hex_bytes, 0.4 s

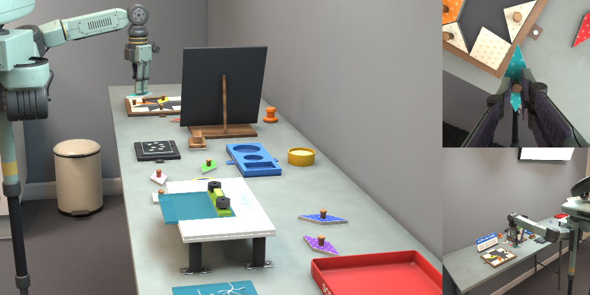R -274 484 2204, 0 100 -1, 68 -1 -74, 12. Base. Camera 589, 0 30 95, 100 -1 0

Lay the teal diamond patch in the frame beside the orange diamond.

AF34DC9047FE7FC95AFF7800800800
